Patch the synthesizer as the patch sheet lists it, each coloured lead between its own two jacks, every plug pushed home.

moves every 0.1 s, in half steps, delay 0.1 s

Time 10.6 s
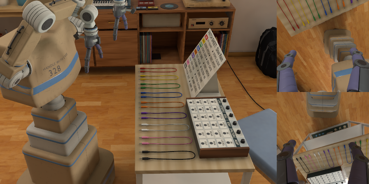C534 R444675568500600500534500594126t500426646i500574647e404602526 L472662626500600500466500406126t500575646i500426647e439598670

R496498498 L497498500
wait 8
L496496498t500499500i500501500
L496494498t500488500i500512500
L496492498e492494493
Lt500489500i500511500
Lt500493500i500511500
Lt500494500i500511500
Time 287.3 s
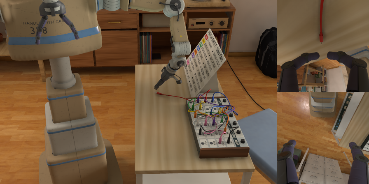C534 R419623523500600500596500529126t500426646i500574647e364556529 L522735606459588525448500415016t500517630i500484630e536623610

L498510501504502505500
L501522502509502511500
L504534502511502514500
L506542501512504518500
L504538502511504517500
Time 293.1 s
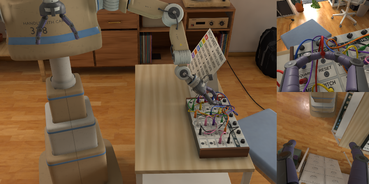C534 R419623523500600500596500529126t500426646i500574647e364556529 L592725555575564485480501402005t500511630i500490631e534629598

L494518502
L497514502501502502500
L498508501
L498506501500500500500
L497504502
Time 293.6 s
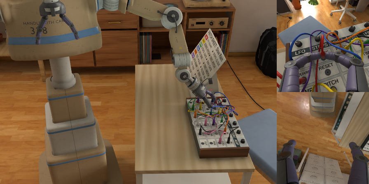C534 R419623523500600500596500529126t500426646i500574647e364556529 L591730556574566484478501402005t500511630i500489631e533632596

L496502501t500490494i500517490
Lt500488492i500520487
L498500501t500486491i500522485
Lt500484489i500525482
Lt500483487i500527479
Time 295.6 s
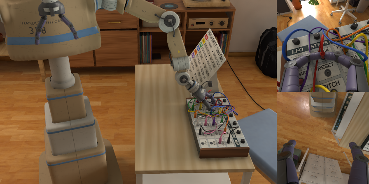C534 R419623523500600500596500529126t500426646i500574647e365556529 L592733555574565484479501402005t500511629i500489630e532636593

hold
L498508501t500483488i500527480
L497498502t500492494i500516490
Lt500502499i500500498
L498498501t500506500i500494500
Lt500507502i500493501
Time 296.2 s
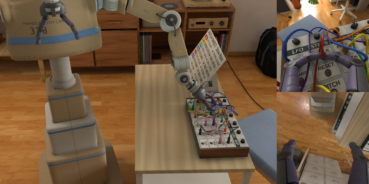C534 R420623523500600500596500529126t500426646i500574647e365556529 L592733556574566484478501402008t500513628i500488629e532635594

Lt500506502i500493502
Lt500502501i500495502
Li500496501
Lt500499500i500497501
hold
L495484504
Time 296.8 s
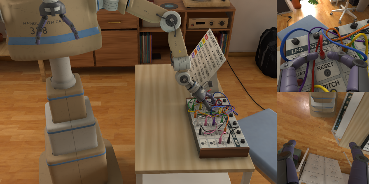C534 R419623523500600500596500529126t500426646i500574647e364556529 L592733555574566484478501402018t500518630i500483631e532635594

L491466505
L487448506i500499500
L484436505
L480432501500498500500t500512500i500488499
L476430499499496498500t500517505i500477512
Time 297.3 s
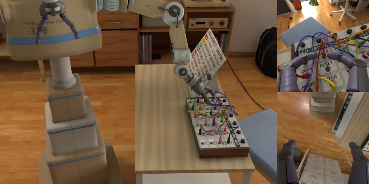C534 R419623523500600500596500529126t500426646i500574647e364556529 L588720556574566485479501402024t500519630i500479631e536625602

L458440490499494498500t500520510i500481511
L431448471499490498500t500514510i500487509e497494471
L410456454500486497500t500508507e491514428
L397466444500484497500e477534388
L398480446502486499500e464528362
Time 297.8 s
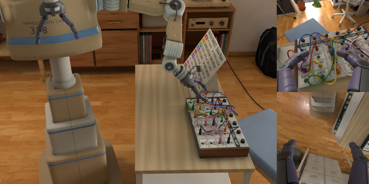C534 R419623523500600500596500529126t500426646i500574647e364556529 L569708548576565490487500401065t500541642i500459642e535625592

L429488462500490497500e458488364
L461490480501490494500e462468389
L472492487502490496500t500501500e461474413
L466496486502492499500e461480426
L465496485502494499500e458486434
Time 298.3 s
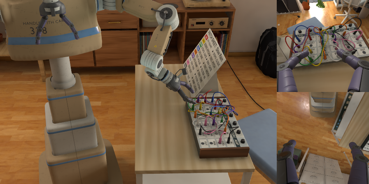C534 R419623523500600500596500529126t500426646i500574647e365556529 L557707541577563496494500400066t500541642i500459642e525620566

L466496483500494497500e458490441
L462498482499494498500e451492442
L445504473499490498500e431500430
L433510467500488497500e421508430
L440510473502490499500e429514447
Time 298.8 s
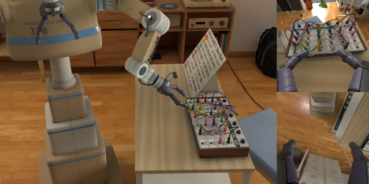C534 R419623523500600500596500529126t500426646i500574647e365556529 L545708534579562501501500400066t500542642i500459642e509619548

L459508484500494500500e455508469
L481502495
hold
hold
hold
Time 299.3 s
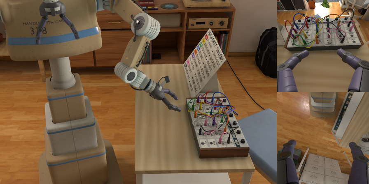C534 R419623523500600500596500529126t500426646i500574647e365556529 L540709532578562503504500400066t500542642i500459642e503620544

L497496500
hold
hold
hold
hold
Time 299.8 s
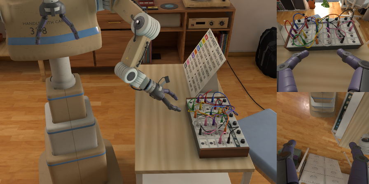C534 R419623523500600500596500529126t500426646i500574647e365556529 L540709531578562503504500400066t500542642i500459642e503620544

hold
hold
hold
hold
hold
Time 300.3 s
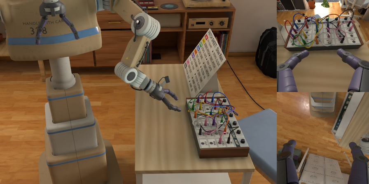C534 R419623523500600500596500529126t500426646i500574647e365556529 L540709532578562503504500400066t500542642i500459642e503620544

done
